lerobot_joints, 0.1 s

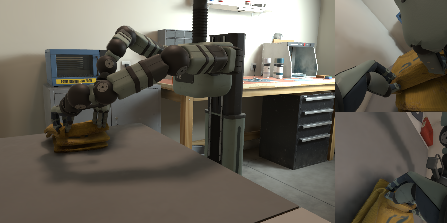R joints 113 -11 61 67 51 -20 -73, 522 89 83, 0 -36 -93, 41 85 -33, 2, tips 9 35 104, 17 47 106, 3 51 104, -10 42 101. L joints 95 20 43 47 -23 -48 -64, 647 71 79, 0 -40 -92, -35 86 -37, 3, tips 12 -24 105, 18 -40 105, 2 -40 106, -11 -38 102. Torso joints 668. Base. Camera 804 1028 310, -49 -85 -19, -87 50 1
{"right_j1.pos": 112.5, "right_j2.pos": -10.6, "right_j3.pos": 61.2, "right_j4.pos": 67.1, "right_j5.pos": 51.1, "right_j6.pos": -20.2, "right_j7.pos": -72.7, "right_grip.pos": 2, "right_thumb_x.pos": 9.3, "right_thumb_y.pos": 34.8, "right_thumb_z.pos": 103.9, "right_index_x.pos": 17.2, "right_index_y.pos": 47.3, "right_index_z.pos": 106.2, "right_middle_x.pos": 3.5, "right_middle_y.pos": 51.0, "right_middle_z.pos": 104.1, "right_ring_x.pos": -10.2, "right_ring_y.pos": 41.7, "right_ring_z.pos": 100.6, "left_j1.pos": 94.7, "left_j2.pos": 19.8, "left_j3.pos": 42.9, "left_j4.pos": 46.5, "left_j5.pos": -23.3, "left_j6.pos": -48.2, "left_j7.pos": -63.7, "left_grip.pos": 4, "left_thumb_x.pos": 12.5, "left_thumb_y.pos": -24.1, "left_thumb_z.pos": 104.5, "left_index_x.pos": 18.4, "left_index_y.pos": -40.3, "left_index_z.pos": 104.9, "left_middle_x.pos": 2.1, "left_middle_y.pos": -39.7, "left_middle_z.pos": 106.1, "left_ring_x.pos": -10.5, "left_ring_y.pos": -37.7, "left_ring_z.pos": 102.5, "t1.pos": 667.9, "forward.pos": 0.0, "left.pos": 0.0, "turn_left.pos": 0.0}

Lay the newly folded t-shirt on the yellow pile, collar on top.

{"right_j1.pos": 111.6, "right_j2.pos": -12.6, "right_j3.pos": 60.1, "right_j4.pos": 64.8, "right_j5.pos": 51.0, "right_j6.pos": -20.5, "right_j7.pos": -72.8, "right_grip.pos": 0, "right_thumb_x.pos": 16.3, "right_thumb_y.pos": 63.4, "right_thumb_z.pos": 88.1, "right_index_x.pos": 16.4, "right_index_y.pos": 26.4, "right_index_z.pos": 96.2, "right_middle_x.pos": 3.8, "right_middle_y.pos": 44.8, "right_middle_z.pos": 101.4, "right_ring_x.pos": -9.9, "right_ring_y.pos": 40.5, "right_ring_z.pos": 100.1, "left_j1.pos": 92.7, "left_j2.pos": 20.4, "left_j3.pos": 43.8, "left_j4.pos": 45.1, "left_j5.pos": -24.5, "left_j6.pos": -48.8, "left_j7.pos": -64.6, "left_grip.pos": 0, "left_thumb_x.pos": 16.0, "left_thumb_y.pos": -56.8, "left_thumb_z.pos": 89.4, "left_index_x.pos": 14.9, "left_index_y.pos": -22.0, "left_index_z.pos": 95.1, "left_middle_x.pos": 4.8, "left_middle_y.pos": -29.8, "left_middle_z.pos": 100.1, "left_ring_x.pos": -10.5, "left_ring_y.pos": -38.3, "left_ring_z.pos": 102.4, "t1.pos": 667.9, "forward.pos": 0.0, "left.pos": 0.0, "turn_left.pos": 0.0}
